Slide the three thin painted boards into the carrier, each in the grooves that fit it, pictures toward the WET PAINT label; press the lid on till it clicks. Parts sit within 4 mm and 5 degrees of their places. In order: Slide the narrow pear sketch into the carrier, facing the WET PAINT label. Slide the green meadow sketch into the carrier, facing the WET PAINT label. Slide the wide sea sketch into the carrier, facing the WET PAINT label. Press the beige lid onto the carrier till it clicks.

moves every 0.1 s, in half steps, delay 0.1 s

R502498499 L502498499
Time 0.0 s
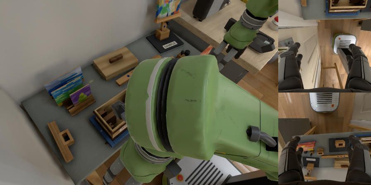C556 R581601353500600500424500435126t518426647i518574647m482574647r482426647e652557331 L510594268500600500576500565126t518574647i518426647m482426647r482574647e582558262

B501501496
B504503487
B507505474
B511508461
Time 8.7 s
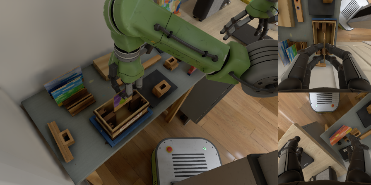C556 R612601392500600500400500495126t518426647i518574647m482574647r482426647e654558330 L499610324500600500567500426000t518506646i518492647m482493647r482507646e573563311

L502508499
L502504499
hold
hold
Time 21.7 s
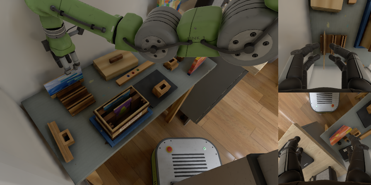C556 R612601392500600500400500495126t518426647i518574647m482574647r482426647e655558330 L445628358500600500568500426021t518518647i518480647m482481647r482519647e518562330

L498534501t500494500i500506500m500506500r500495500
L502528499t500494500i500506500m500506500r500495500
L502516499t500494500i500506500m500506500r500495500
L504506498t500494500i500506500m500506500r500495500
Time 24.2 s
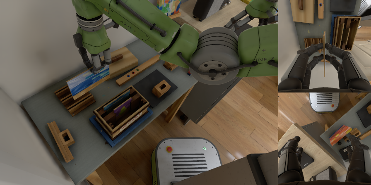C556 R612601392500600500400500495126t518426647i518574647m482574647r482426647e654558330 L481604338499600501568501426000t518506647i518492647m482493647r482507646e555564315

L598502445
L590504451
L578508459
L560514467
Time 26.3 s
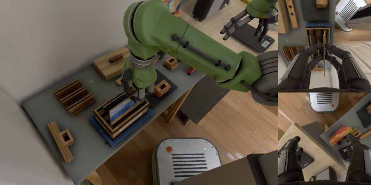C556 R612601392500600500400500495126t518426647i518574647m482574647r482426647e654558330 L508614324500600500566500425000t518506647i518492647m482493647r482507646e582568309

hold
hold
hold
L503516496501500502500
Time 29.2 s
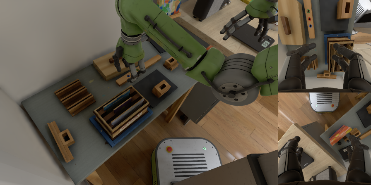C556 R612601392500600500400500495126t518426647i518574647m482574647r482426647e654558330 L501622354500600499564499423045t518530647i518469647m482470647r482530646e565575312

L474504603503502501500
L474504603503504501500
L474506599
L477512586503502501500
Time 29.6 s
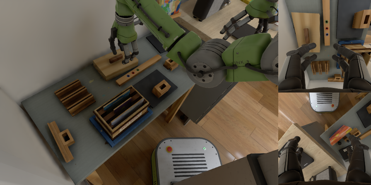C556 R612601392500600500400500495126t518426647i518574647m482574647r482426647e654558330 L494624379500600499562499422045t518530647i518469647m482470647r482530646e549575328

L481520573
L486526555503502501500
L490530540
L494532520
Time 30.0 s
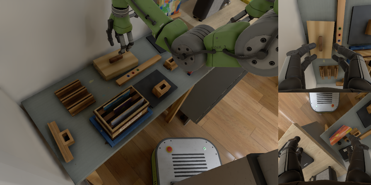C556 R612601392500600500400500495126t518426647i518574647m482574647r482426647e655558330 L491628392500600499561499421045t518530647i518469647m482470647r482530646e544574335

L497532508
L500524500
L502514499
L501508497
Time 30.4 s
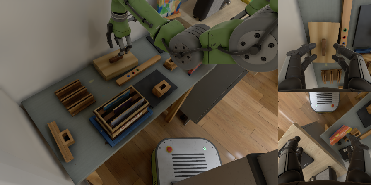C556 R612601392500600500400500495126t518426647i518574647m482574647r482426647e655558330 L490635394500600500561500421045t518530647i518469647m482470647r482530646e542575337

hold
hold
hold
L502508499t500494499i500505500m500506499r500495500
L498520501
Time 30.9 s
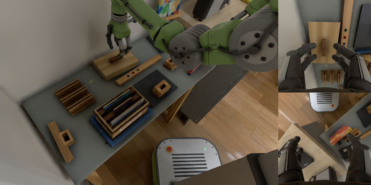C556 R612601392500600500400500495126t518426647i518574647m482574647r482426647e654558330 L490635394500600500561500421045t518530647i518469647m482470647r482530646e542575337

L498534501t500495500i500505500
L498540501t500496500i500505500m500505500r500496500
L502540499t500496500i500505500r500496500
L503536496t500495500i500505500m500504500r500496500
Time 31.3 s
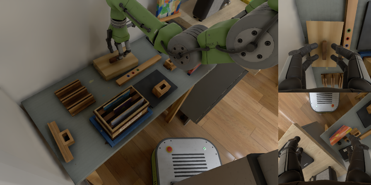C556 R612601392500600500400500495126t518426647i518574647m482574647r482426647e654558330 L489642395500600500561500421033t518524646i518475647m482476646r482525646e542576338

L501526497t500496500i500505500m500504500r500496500
L501516497t500496500i500505500m500504500r500496500
L502506499t500496500i500505500m500504500r500496500
Lt500496500i500505500m500504500r500496500
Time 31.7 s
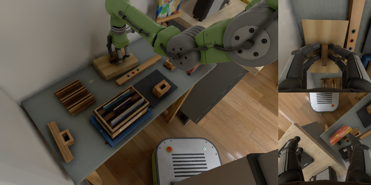C556 R612601392500600500400500495126t518426647i518574647m482574647r482426647e655558330 L489648395500600500561500421021t518518646i518481646m482481646r482520646e541577338

Lt500496500m500504500r500496500
Lt500501500i500505500m500504500r500496500
Lt500501500i500505500m500504500r500496500
L504494498i500505500m500505500r500496500
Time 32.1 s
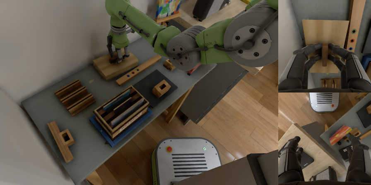C556 R612601392500600500400500495126t518426647i518574647m482574647r482426647e654558330 L489648395500600500561500421015t518516647i518485647m482485646r482516646e541577338

L503486496i500505500m500499500r500500499
L501466497t500494498i500508497m500508497r500492497
L501446497t500482492i500522488m500524488r500475488
L504428498t500473486i500535477m500537477r500463478
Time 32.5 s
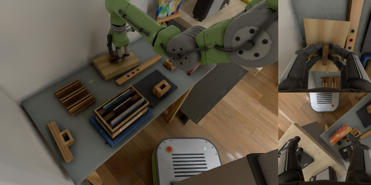C556 R612601392500600500400500495126t518426647i518574647m482574647r482426647e654558330 L489645395500600500561500421013t518517647i518488647m482486647r482516646e542577338

L504416498t500471484i500538474m500540473r500460475
L503414492r500461475
L504416485
L506430471
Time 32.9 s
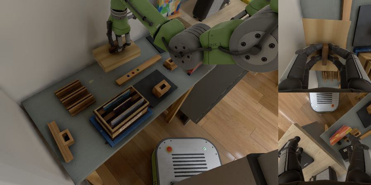C556 R612601392500600500400500495126t518426647i518574647m482574647r482426647e655558330 L490629394499600500561501421009t518514646i518489646m482488646r482513646e542574337

L509446454499498498500t500473485m500539474
L511464430
L515478415498496501500
L517490401498496501500
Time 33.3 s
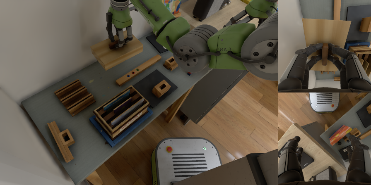C556 R612601392500600500400500495126t518426647i518574647m482574647r482426647e654558330 L491617382500600501562501422009t518514646i518489646m482488646r482513646e547573329

L519496391499496498500
L520498389499496498500
L518500389497496499500
L518500389497496499500
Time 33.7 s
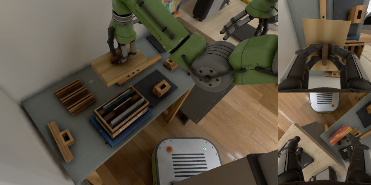C556 R612601392500600500400500495126t518426647i518574647m482574647r482426647e654558330 L495616363500600501564501423009t518514646i518489646m482488646r482513646e555574319

L518500389497496499500
L518502394498496501500
L516506404498496501500
L515510420
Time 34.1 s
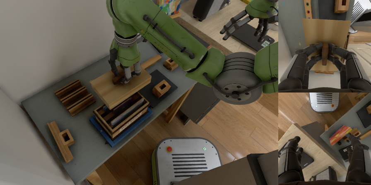C556 R612601392500600500400500495126t518426647i518574647m482574647r482426647e654558330 L499616338500600501566501425009t518514646i518489646m482488646r482513646e569574311

L513514439497498499500
L507518459497498499500
L504520476
L503520488
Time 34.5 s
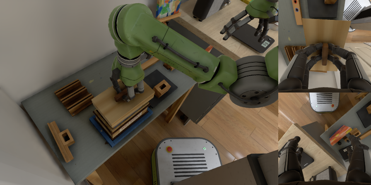C556 R612601392500600500400500495126t518426647i518574647m482574647r482426647e654558330 L500619328500600500567500426009t518514646i518489646m482488646r482513646e573574310

L502516495
L501510497
L502504499
hold
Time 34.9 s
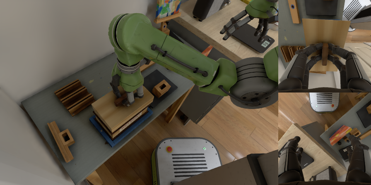C556 R612601392500600500400500495126t518426647i518574647m482574647r482426647e654558330 L500623326500600500568500426009t518514646i518489646m482488646r482513646e574576310

L502502499
hold
hold
L500502500495496504500
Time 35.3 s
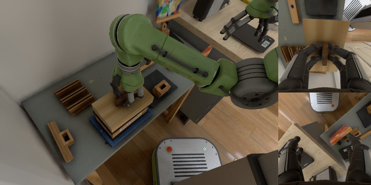C556 R612601392500600500400500495126t518426647i518574647m482574647r482426647e654558330 L501623326500600499568500426009t518514646i518489646m482488646r482513646e575576310

L500502500492494506500
L500502500494496505500
L500504500
L500508500
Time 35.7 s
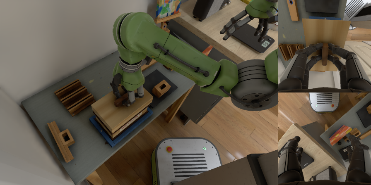C556 R612601392500600500400500495126t518426647i518574647m482574647r482426647e654558330 L500624326496600495570499428009t518514646i518489646m482488646r482513646e576576309

L502510499
L502512499
L501512497
L501508497
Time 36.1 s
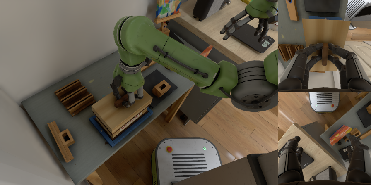C556 R612601392500600500400500495126t518426647i518574647m482574647r482426647e654558330 L500627327496600495570499428009t518514646i518489646m482488646r482513646e576577309

hold
hold
L503504496
hold
Lt500473484r500462476
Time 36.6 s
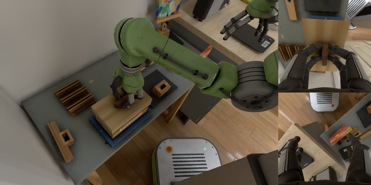C556 R612601392500600500400500495126t518426647i518574647m482574647r482426647e654558330 L500627327496600495570500428009t518514646i518489646m482488646r482513646e576577309

hold
L504510498
L504516498
L503524496
L503530496
L503534496
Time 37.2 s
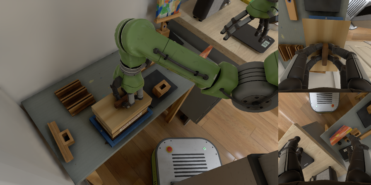C556 R613601392500600500400500495126t518426647i518574647m482574647r482426647e654558330 L500627327495600496570500428009t518514645i518489645m482488646r482513645e576578309

L503536496
hold
hold
L503526496
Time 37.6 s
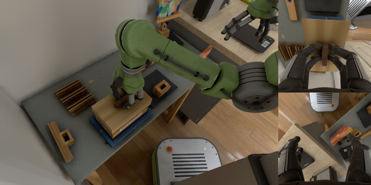C556 R613601391500600500400500495126t518426647i518574647m482574647r482426647e654558330 L500627327495600496570501428009t518514645i518489645m482488645r482513645e576578309

L503514496
L503504496
L503496496
L503494496
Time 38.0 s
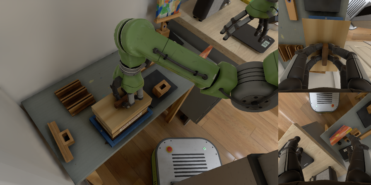C556 R612601392500600500400500495126t518426647i518574647m482574647r482426647e654558330 L500627327496600495570499428009t518514645i518489645m482488645r482513645e576578309

L503492496
hold
hold
hold
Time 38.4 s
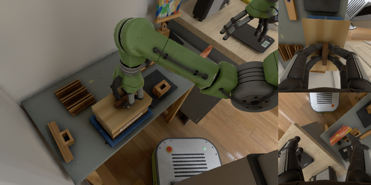C556 R612601392500600500400500495126t518426647i518574647m482574647r482426647e654558330 L500627326496600495570499428009t518514645i518489645m482488646r482513646e576577309

hold
L502502499t500486494i500521490m500521490r500478490
L502506499t500499500i500501500m500501500r500499500
L502500499t500501500i500499500m500499500r500501500
L501494497502500499500t500501500i500499500m500499500r500501500
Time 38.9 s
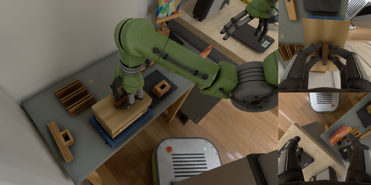C556 R612601392500600500400500495126t518426647i518574647m482574647r482426647e654558330 L500627326496600495570499428012t518516646i518488646m482487646r482515646e576577309

L501484497t500501499i500499499m500499499r500501499
L502470499503500496500t500502499i500499499m500499499r500502499
L502456499503500496500t500510500i500488500m500488500r500510500
L502446499503500496500t500514502i500483501m500484501r500514501
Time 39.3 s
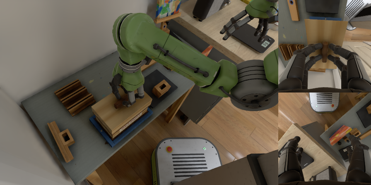C556 R612601392500600500400500495126t518426647i518574647m482574647r482426647e654558330 L500621326497600497570500428021t518520645i518484646m482483646r482519646e575576310

L501444497504500498500t500510502i500486501m500487501r500511501
L501446497503500496500
L501454497503500496500
L501462497
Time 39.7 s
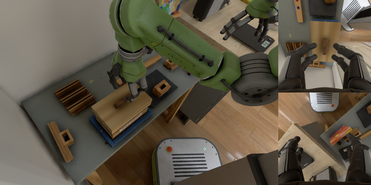C556 R612601392500600500400500495126t518426647i518574647m482574647r482426647e654558330 L500610326499600499570500428044t518530647i518470647m482470647r482529646e572571311

L502476499502500499500r500501500
L502484499
hold
Le500482500
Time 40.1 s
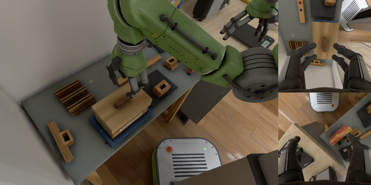C556 R612601392500600500400500495126t518426647i518574647m482574647r482426647e654558330 L500606326499600500570500428044t518530647i518470647m482470647r482530646e572569311

hold
hold
hold
hold
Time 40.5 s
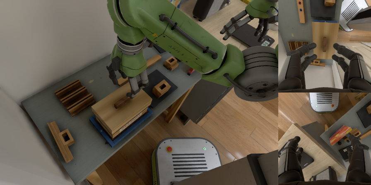C556 R612601392500600500400500495126t518426647i518574647m482574647r482426647e654558330 L500606326500600500570500428044t518530647i518470647m482470647r482530646e572568311

hold
hold
hold
hold
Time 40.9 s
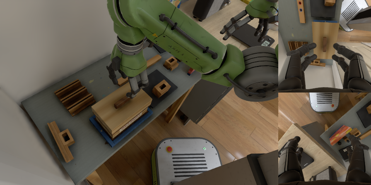C556 R612601392500600500400500495126t518426647i518574647m482574647r482426647e654558330 L500606326500600500570500428044t518530647i518470647m482470647r482530646e572568311

hold
hold
hold
hold
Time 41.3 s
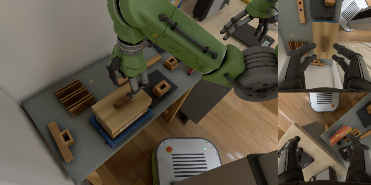C556 R612601392500600500400500495126t518426647i518574647m482574647r482426647e654558330 L500606326500600500570500428044t518530647i518470647m482470647r482530646e572568311

done
